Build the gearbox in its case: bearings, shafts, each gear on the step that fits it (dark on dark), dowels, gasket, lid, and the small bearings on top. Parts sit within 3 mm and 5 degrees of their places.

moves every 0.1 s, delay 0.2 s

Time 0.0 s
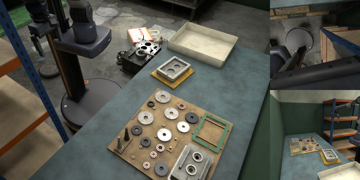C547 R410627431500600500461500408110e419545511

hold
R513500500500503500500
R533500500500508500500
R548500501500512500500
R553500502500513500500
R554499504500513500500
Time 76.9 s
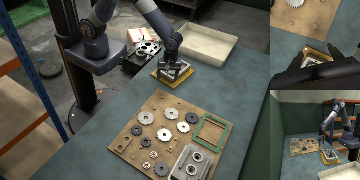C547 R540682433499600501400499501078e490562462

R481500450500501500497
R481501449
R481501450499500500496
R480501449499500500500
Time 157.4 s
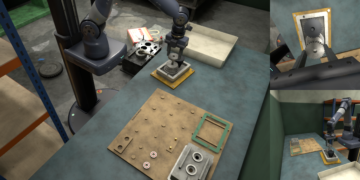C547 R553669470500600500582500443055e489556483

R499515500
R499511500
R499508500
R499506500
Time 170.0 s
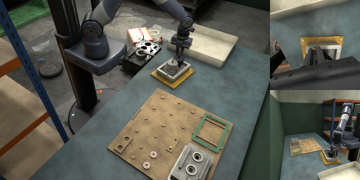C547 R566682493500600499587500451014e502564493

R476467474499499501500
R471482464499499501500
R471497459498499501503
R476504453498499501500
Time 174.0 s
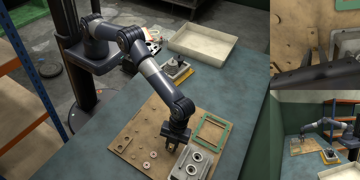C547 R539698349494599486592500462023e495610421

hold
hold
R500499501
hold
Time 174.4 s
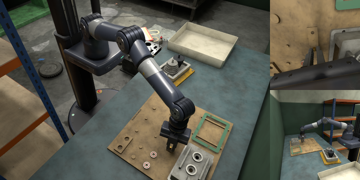C547 R539698349493599486592501462007e495610421

hold
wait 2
R500488503
R500477508
R501473525500501500500
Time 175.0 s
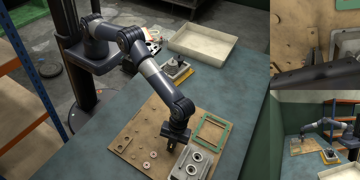C547 R539698349493599486592501462007e496610421

R502477541500502500500
R504481550500502500500
R503486553
R503491554501502500500
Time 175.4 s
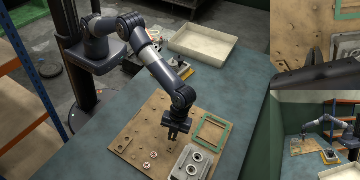C547 R540687361494599485592500460007e495590431

R503493554
R503493555500502500500
R503493554
R503493555501502500500
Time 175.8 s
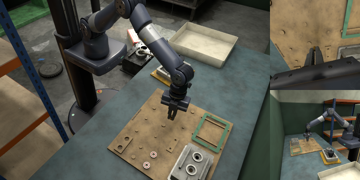C547 R541684382493599485591500458007e495579440

R504493554
R503493554501502500500
R503494554
R503494554500502500500
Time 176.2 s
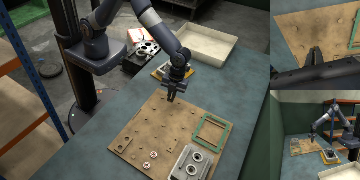C547 R543681405493599485590500456007e495569453

R503494554
R503494554501502500500
R503497553
R503502554501501501500
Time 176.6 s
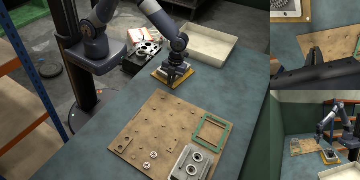C547 R544678431493599485589500454007e493561469

R503507550500502500500
R502514533
R500517516
R500513506
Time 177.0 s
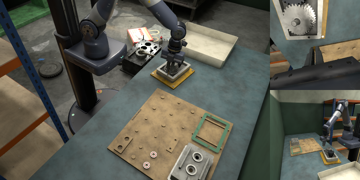C547 R546680453492599485587500451007e496561478

hold
hold
hold
R498500499
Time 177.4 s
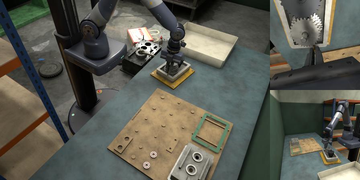C547 R546684456492599486587500451007e498562478

R498502499
R499504499
R499504500
R499504500
R499504500
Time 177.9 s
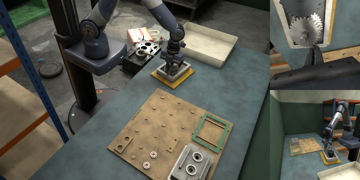C547 R546685455492599486587500451007e498562478

R499504500
R499504500
R499504500
hold
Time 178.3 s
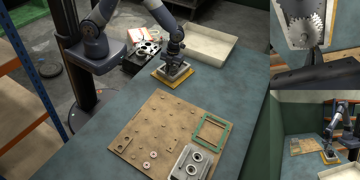C547 R546687455492599486587500451007e499563477

hold
hold
R499499500500500500510
R499499500500500500507
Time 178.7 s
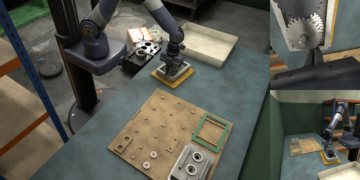C547 R546689456492599486587500451007e500564477

hold
hold
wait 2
R500489498501502500500
R501479494502506499500
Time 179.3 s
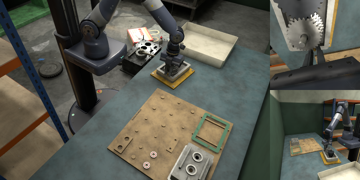C547 R546688456492599486587500451014e500564477

R503479484504511497500
R505485474505515496500
R507491467505516496500
R508495465505517495500
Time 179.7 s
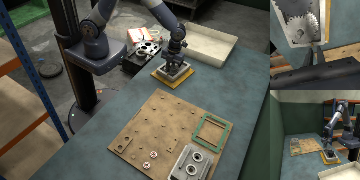C547 R547681451493599491581500441014e496562474

R508498465505517495500
R509499465504517494500
R509501464504517494500
R509501464504517494503
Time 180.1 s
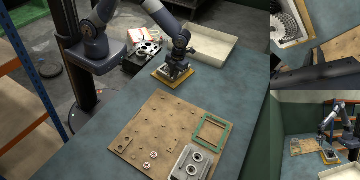C547 R550680438498600499566500425014e496564466

R509501465503516494500
R509501465503516493500
R508502465502517493500
R508502464502517493500
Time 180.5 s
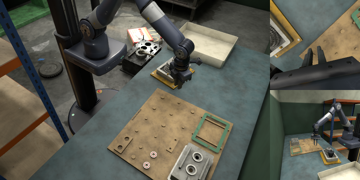C547 R555680421508600504542500409017e496570454

R509501464502517493500
R509501463501517493500
R509501464500516493500
R509501464500516493500
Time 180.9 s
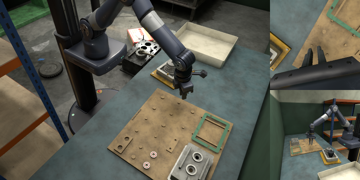C547 R559681407518598505521501402017e496574448

R509501463500517493500
R509501463499517493503
R509501463498517492500
R508502463498517492500
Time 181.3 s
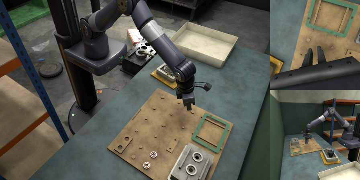C547 R563682391528596500496501400017e496580441

R508503463498517493500
R508505463498517493500
R508508463497517493500
R507510465496516494500
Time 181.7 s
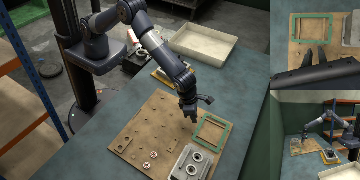C547 R568684372537592488467500405020e497589433

R505514473496514495500
R503517482497512495500
R501511492498507497500
hold
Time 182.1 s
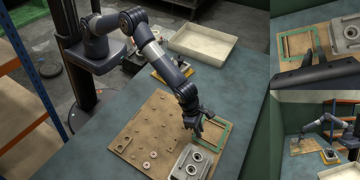C547 R571688360540588476449500414020e498596430

R499499501
hold
hold
hold
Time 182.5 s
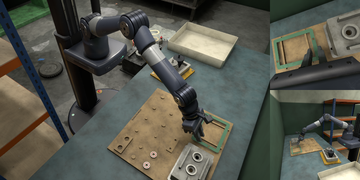C547 R572691358541587472444500417020e499598429

hold
R500500501
hold
R499499501
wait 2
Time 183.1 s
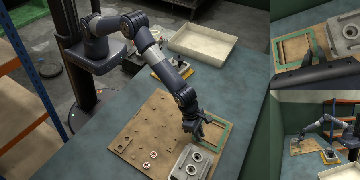C547 R572692358541587472444500417020e499598429

R499506501
R499513501
R499516500
R500512500
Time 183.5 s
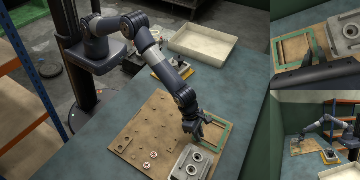C547 R571694358541587472444500417020e499598429

R499507500
hold
hold
R499499501500500500480
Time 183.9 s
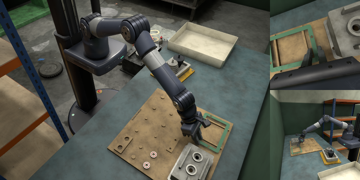C547 R571698358541587472444500417020e500602428

hold
hold
hold
hold
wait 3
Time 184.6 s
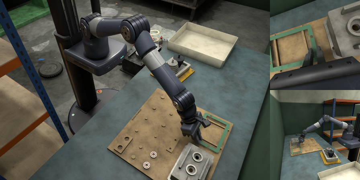C547 R571698358541587472444500417013e500602428

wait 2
R499486502
R498473506500501500500
R494464519500502500500
R490465532500502500500
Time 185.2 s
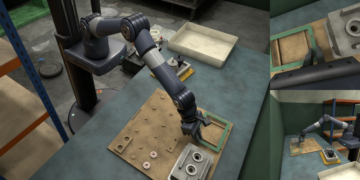C547 R571694358541587472444500417013e500601428

R487468541500502500500
R486476546500502500500
R485481549500502500500
R484484550501502500500
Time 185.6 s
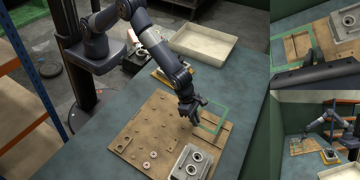C547 R567681373540587470441500419013e496583438

R484486550501502500500
R484486551500502500500
R484486552500502501500
R484486552501502501500
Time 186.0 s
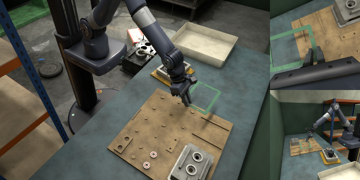C547 R560674394540586469439500421013e490568451

R484486551501502500500
R484487550500502500500
R484487549500502500500
R484487550500502500500
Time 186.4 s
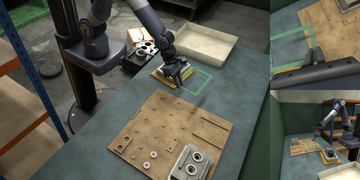C547 R552668419538587467436500423013e481555468

R485487550501503500500
R485487551
R484490551500502500500
R484494551500502500500
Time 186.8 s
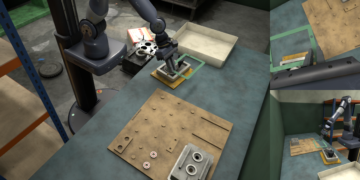C547 R547663438537586466433500425013e474549478

R485504548501502500500
R486514543501502501500
R491522528
R496523512501501500500
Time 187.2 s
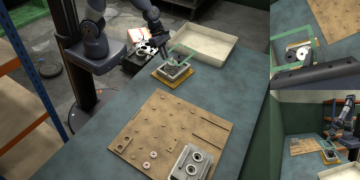C547 R540662459536586465431499427013e466546488

R499515503
R499505501
hold
hold
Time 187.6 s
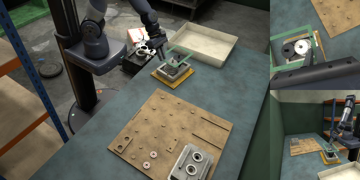C547 R538669464536587465430500428013e472547489

hold
hold
R500500498
R501500497
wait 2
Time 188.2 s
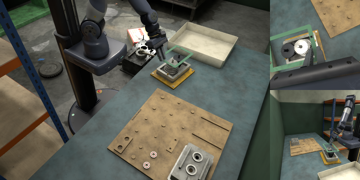C547 R538670464536587465430500428013e472548489

R499499500
hold
R499504500
R499513500
R499520500
R499522499
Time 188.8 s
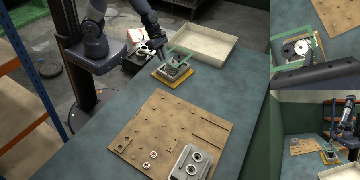C547 R538670464536587465430500428013e473548489

R500522500
R499523500
R499520500
R499514500
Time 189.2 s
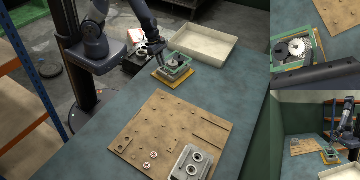C547 R538680464535587465430500428013e483552488

R499509500
R499507499
R499506499
hold
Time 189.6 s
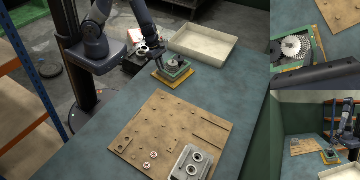C547 R538686464536587465430500428013e490556487

hold
hold
R500499500500500500510
R500499500500500500507
